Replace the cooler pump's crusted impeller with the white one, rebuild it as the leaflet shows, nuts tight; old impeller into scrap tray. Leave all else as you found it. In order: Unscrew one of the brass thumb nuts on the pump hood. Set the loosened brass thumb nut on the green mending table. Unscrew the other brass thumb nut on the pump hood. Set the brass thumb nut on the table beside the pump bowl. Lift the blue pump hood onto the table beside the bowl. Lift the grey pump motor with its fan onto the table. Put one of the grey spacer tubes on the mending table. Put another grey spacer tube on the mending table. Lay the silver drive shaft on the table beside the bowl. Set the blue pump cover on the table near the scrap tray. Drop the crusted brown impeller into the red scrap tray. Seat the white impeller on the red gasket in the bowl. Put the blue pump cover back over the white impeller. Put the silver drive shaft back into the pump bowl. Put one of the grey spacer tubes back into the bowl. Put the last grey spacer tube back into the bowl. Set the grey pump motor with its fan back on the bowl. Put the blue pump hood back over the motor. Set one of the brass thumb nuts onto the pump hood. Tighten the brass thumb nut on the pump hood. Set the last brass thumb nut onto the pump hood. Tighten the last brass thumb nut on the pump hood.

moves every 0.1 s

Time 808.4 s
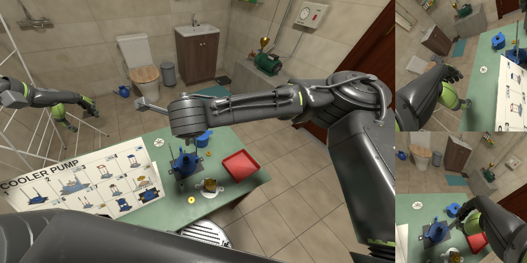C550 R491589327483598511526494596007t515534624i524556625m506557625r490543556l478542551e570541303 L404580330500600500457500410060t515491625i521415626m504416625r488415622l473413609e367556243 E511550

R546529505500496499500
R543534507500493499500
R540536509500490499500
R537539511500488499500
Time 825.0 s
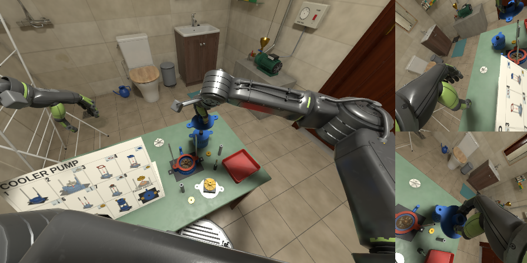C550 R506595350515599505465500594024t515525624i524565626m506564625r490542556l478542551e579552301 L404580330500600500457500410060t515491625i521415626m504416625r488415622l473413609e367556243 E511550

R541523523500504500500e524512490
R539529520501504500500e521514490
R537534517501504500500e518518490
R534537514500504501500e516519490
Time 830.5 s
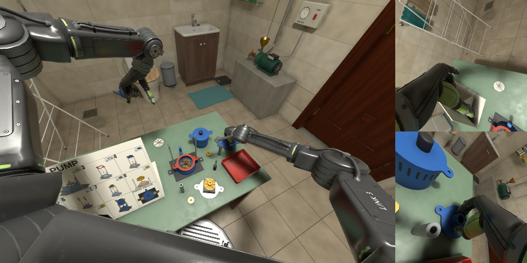C550 R544660367515599503483500599024t514525624i524565625m506564625r490543556l478542551e590584288 L439585366504597477598492484071t515512623i515395624m506456575r490460566l479461560e417518313 E511550

L502492504506493507500
Rt504517495 L501494502504496504500
hold
hold
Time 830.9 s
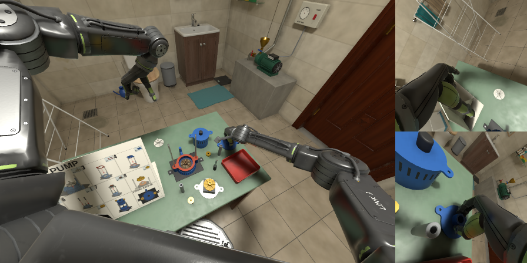C550 R544660367515599503483500599024t514525624i524565625m506564625r490543556l478542551e590584288 L439583367499599483600500491071t515512623i515395624m506456575r490460566l479461560e420517314 E511550

hold
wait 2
L501499497
hold
hold
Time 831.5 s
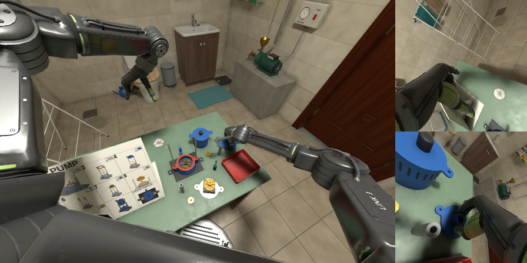C550 R544660367515599503483499598024t514525624i524565625m506564625r490543556l478542551e590584288 L439583367499599483600500491071t515512623i515395624m506456575r490460566l479461560e420517313 E511550

hold
R501500498t502510498i499494499m500497499 L500508498t500491501i500514501
Rt500502500i500499500m500499500 L500519498t500489501i500517501
Rt500498500i500502500m500502500 L500533498t500486501i500515501
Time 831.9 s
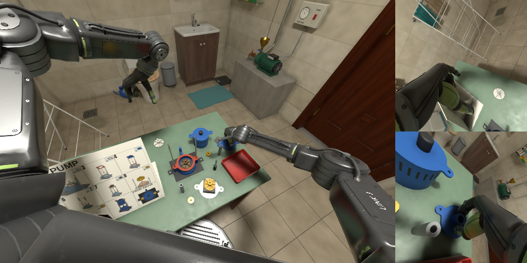C550 R544660367515599503483499598025t515525624i524565626m506564625r490543556l478542551e590584288 L439587367499599483600500491058t515505624i515407625m506456575r490460566l479461560e420519314 E511550

R500498499t500496500i500504500m500504500 L500543499500500501500t500488500i500513500
R500492498t500492500i500510500m500510500r500499501l500499501 L500548499t500488500i500513500e502530512
R500484499t500491500i499512500m500512500r500500503 L501550498t500487500i500512500e499537511
R501480499t500496500i499507499m500508500r500499504l500499504 L500551497t500488500i500512500e499539510
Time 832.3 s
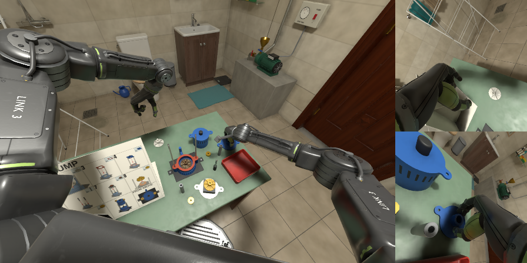C550 R544656366515599503483500599041t514518624i524575626m506573625r490542557l478541551e591583287 L439607367498598482600501491035t515490624i515423625m506456575r490460566l479461560e420531318 E511550

R501481498r501497504l501499503 L499552497t500489500i500505500
R501487499r500498506l501499506 L500551498t500491500i500505500e505539508
L501551499t500501500i500503500
Rl500499504 L500550499t501496499i501510498m500500498r500500498l500500499
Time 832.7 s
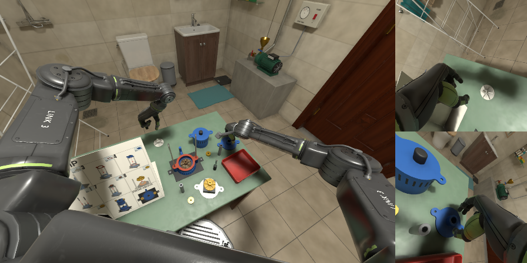C550 R544651366515599503483500599045t514517624i524577625m506577625r490540564l479540557e593580288 L439630366498598482600501491021t515479625i515430625m506456575r490460566l479461560e421547322 E511550

Rr500500502l500500502 L500546499t500499500i500502500m500500499r500500499l501500500e508536502
L500535498t500491499i500506499m500500499r500500499l500500499
L500524498t499498500i499496501m500500501r500500501l500500501
L500511499t500499500
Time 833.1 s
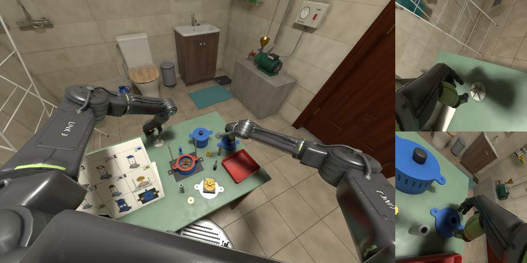C550 R544652366515599503483500599045t514517624i524577625m506577625r490540566l478539559e592580288 L439647366498598482600500491013t515474624i516435625m506456573r490460565l478461559e424559322 E511550

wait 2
Li500499500
hold
L501499499
hold
R499499498
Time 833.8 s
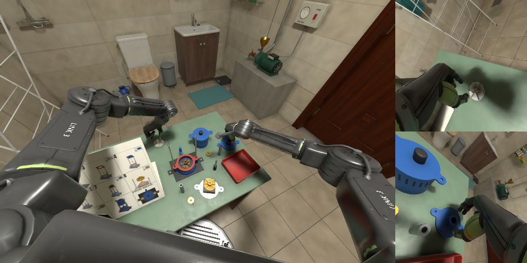C550 R544652366515599503483500599045t514517624i524577625m506577625r490540566l478539559e592580288 L439648366498598483600500491017t515476624i515431625m506456574r490460566l478461560e424559322 E511550

hold
R500499499
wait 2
Rt501499501i500501501m500499500
Rt501493502i499509502m499491497
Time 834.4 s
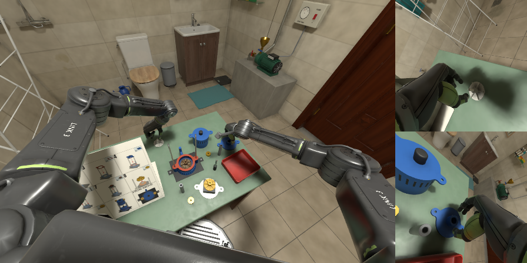C550 R544652366515599503483500599045t514517624i524577625m506577625r490540566l478539559e592580288 L439648366498598483600500491017t515476624i515431625m506456574r490460566l478461560e424559322 E511550

Rt500483502i495519502m499475480
Rt500476499i494524499m500469460
Rt500479497i493518496m501480460
Rm501493472
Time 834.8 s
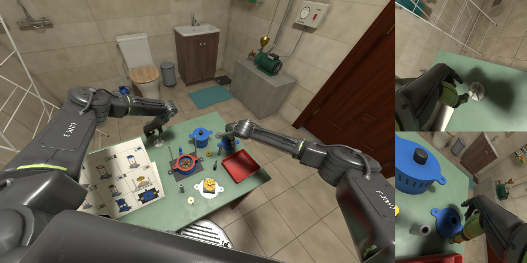C550 R544652366515599503483500599064t515494625i517601625m505545588r490540566l478539559e592580288 L439648366498598483600500491017t515476624i515431625m506456574r490460566l478461560e424559322 E511550

hold
Rm500499494
Rt500499500
hold
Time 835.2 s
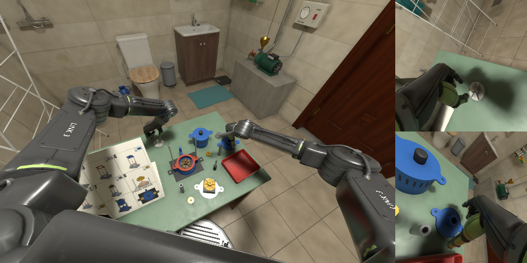C550 R544652366515599503483500599069t515488623i515601625m506544575r490540566l478539559e592580288 L439648366498598483600500491017t515476624i515431625m506456574r490460566l478461560e424559322 E511550

R500497498t500510501i500495500
R499489497t500512501i500489500
R496479495t500514501
R490468491500499500500t500512500e505483504
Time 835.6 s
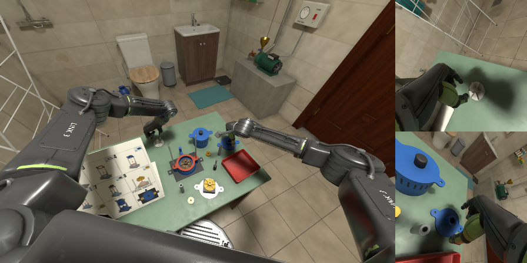C550 R543647365515599503483500599052t515500624i515590626m506544575r490540566l478539559e593579288 L439648366498598483600500491017t515476624i515431625m506456574r490460566l478461560e424559322 E511550

R482459487t500513500i500492499
R474457483500499499500t500513500i500488500
R468460479499498499500t500512500i500487500
R464464478t500510500i500488500
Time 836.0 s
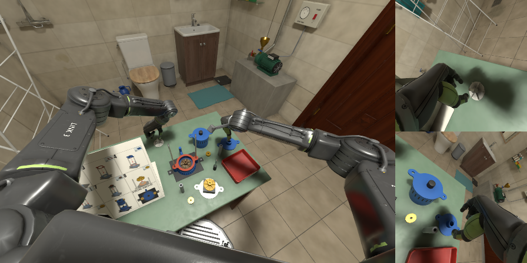C550 R533631359516599503481500598031t515515624i515579625m506544575r490540566l478539559e594571290 L439648366498598483600500491017t515476624i515431625m506456574r490460566l478461560e424559322 E511550

R462465478500499500500t500509500i500493500
R460469476500499500500i500495500
R459471476499498500500t500502500i499496500e476487515
R458473476i500498500e471486516
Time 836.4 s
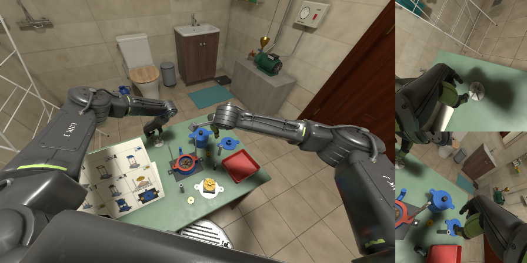C550 R515617349515599504479500598019t515523624i515571625m506544574r490540566l478539559e586567296 L439648366498598483600500491017t515476624i515431625m506456574r490460566l478461560e424559322 E511550

R457476475500499499500t501506499i501492499m500500499r500500499l501500499
R456480474500499499500t500504499i500496499r500500501l501500500
R455483474500498500500t501510498i501490498m500500498r500500498l500500499
R458492475t500498501i499503501m500500501r500500501l500500501
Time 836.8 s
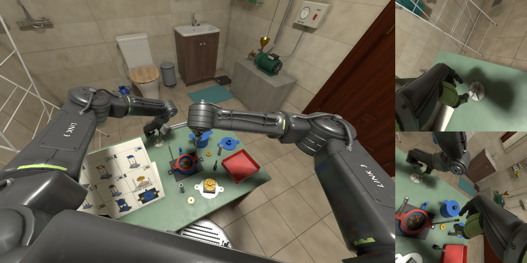C550 R496608339516599504477500597011t515528623i516565624m506544573r490540565l479539559e571563302 L439648366498598483600500491017t515476624i515431625m506456574r490460566l478461560e424559322 E511550

R462501477500499500500t500496501
R472515483i499506501e472508502
R482526488500499500500e482513499
R492540494e492527495
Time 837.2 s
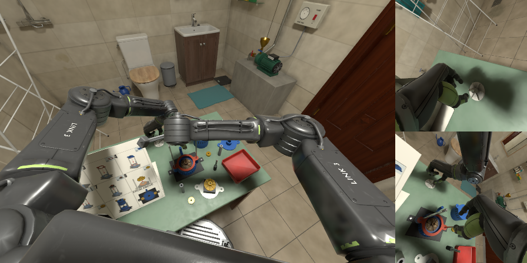C550 R483614332516599504476500597017t515525624i515569625m506544575r490540566l479539560e559567303 L439648367498598483600500491017t515476624i515431625m506456574r490460566l478461560e425560322 E511550

R499549497500499500500e498542489
R502551499e501548484
R503549500501499500500e501548480
R503539500e501536483
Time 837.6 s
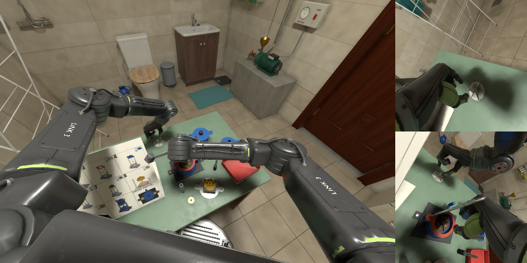C550 R483636331517598504475500597017t515524624i515569625m506544575r490540566l479539560e558585297 L439648366498598483600500491017t515476624i515431625m506456574r490460566l478461560e425559322 E511550

R502526499e500524487
R501512499e500513492
R501503499
hold
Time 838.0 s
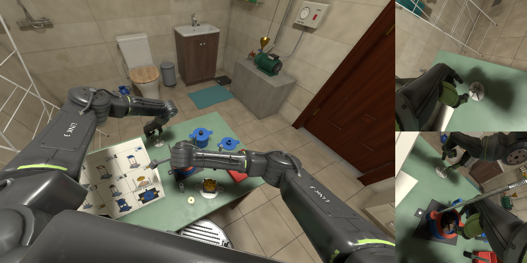C550 R483643331517598505474500597017t515524624i515569625m506544575r490540566l479539560e558592293 L439648366498598483600500491017t515476624i515431625m506456574r490460566l478461560e425559322 E511550

hold
R501505499t500506500i500495500 L503502500t500496500i500505500
R501512499 L505506502
R502516499i500495500e499512493 L505509502t500496500i500505500
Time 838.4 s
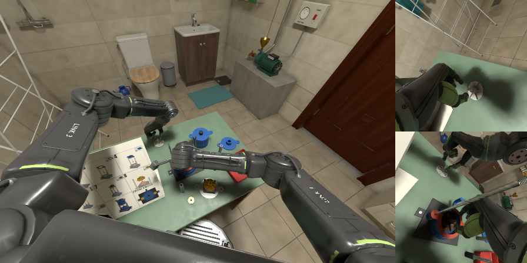C550 R484646332517598505475500597011t515528624i515566626m506544574r490540566l479539560e558593292 L440650367498598483600500491012t515473624i515434625m506456574r490460566l478461560e426561323 E511550

R501515498499500501500t500504500i500495500e499516489 L503510500t500496500i500505500
R501508498t500504500i500495500e499512492 L501510499i500505500
Rt500504500i501494500 L500510499500500500500t500497500i501505500
R500499499t500504500i501494500 L500506499t500497500i501505500
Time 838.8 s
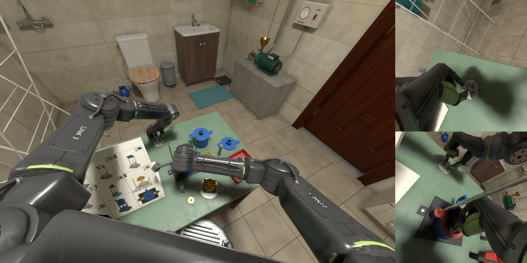C550 R484650331516599504475501597004t515533624i516560626m506544574r490540566l479539560e558598289 L440655368498598482600500491006t515469624i516440626m506456574r490460566l478461560e429564323 E511550

Rt500504500i501494500 Lt500496500i501505500
Rt499504500i500494500 Li500505500
Rt499501500 Lt499496500i500505500
Rt500504498i500495498m500500499r500500499l500500499 Lt499496500i500505499
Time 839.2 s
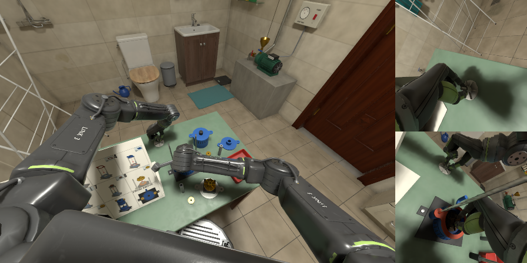C550 R484650331516599504475500597000t515535625i516556627m506544574r490540566l479539560e558598289 L441655368498598482600500491000t515466624i516445626m506456574r490460566l478461560e429565323 E511550

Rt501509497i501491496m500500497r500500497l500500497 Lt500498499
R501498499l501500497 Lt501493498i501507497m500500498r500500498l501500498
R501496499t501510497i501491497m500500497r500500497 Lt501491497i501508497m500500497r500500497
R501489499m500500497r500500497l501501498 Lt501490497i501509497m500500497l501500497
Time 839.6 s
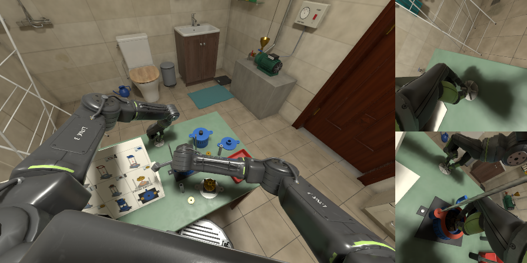C550 R484650331516599504475501597000t515536624i516555626m506544571r490540563l479539557e558598289 L441655368498598482600500491000t515465624i516446625m506456572r490460564l479461558e429565323 E511550

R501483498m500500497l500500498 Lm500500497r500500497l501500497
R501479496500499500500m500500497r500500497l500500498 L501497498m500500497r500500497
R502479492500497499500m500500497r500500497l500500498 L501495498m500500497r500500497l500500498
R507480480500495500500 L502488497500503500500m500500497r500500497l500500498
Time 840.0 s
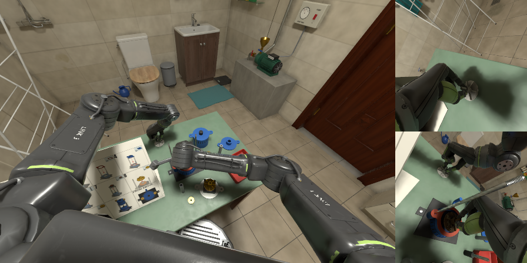C550 R484642330517599504473501596000t515539623i517552625m506544568r490540560l479540554e559595291 L441655367498598482600500491000t515464624i516446626m506456569r490460561l479461555e428564323 E511550

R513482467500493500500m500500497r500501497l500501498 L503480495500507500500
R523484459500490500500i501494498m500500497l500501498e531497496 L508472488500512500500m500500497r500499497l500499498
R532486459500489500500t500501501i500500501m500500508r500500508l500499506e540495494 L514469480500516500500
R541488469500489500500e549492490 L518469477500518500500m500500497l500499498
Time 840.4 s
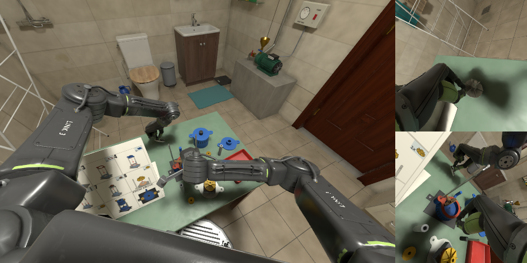C550 R493635315515599507460500592000t515540623i517551625m506543566r490540559l478540553e572594289 L444644363495598483597500474000t515461623i517450625m506456565r490459558l479460553e422555322 E511550

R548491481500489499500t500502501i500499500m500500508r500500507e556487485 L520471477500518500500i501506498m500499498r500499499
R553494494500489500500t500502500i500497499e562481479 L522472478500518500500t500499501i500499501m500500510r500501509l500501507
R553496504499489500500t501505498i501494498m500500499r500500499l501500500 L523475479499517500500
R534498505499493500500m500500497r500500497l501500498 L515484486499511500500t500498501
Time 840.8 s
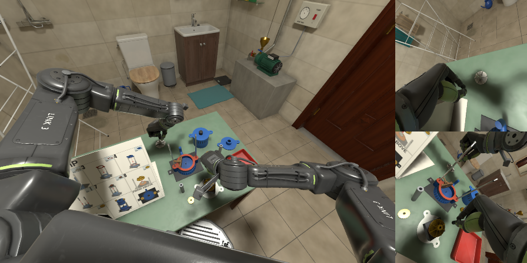C550 R514632312514599510445500584000t515539625i517550625m506543574r490540566l479539559e597587281 L452633354491598485586500449000t515461624i517448626m506457572r490460564l478461558e419546321 E511550

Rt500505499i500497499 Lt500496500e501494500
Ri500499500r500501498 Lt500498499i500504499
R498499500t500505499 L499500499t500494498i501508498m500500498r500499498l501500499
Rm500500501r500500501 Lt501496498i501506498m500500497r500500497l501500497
